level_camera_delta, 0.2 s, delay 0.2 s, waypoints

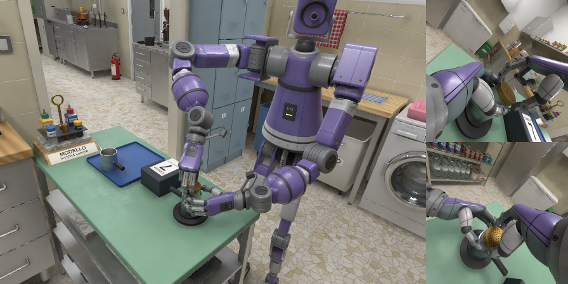R -22 543 747, 0 100 1, -25 1 -97, 52, tips 14 11 124, 24 78 125, 6 78 125, -10 40 64. L -17 570 741, -79 14 59, 59 -9 80, 53, tips 15 -10 124, 21 -76 125, 4 -80 125, -13 -81 122. Base. Camera 1486, 4 45 89, 100 -8 0

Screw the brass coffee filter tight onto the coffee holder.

R500499499499599500485t503519498i499489498m500489497r500500496 L500500499499500500486t503462491i499522494m500512497r500504500 B500500500
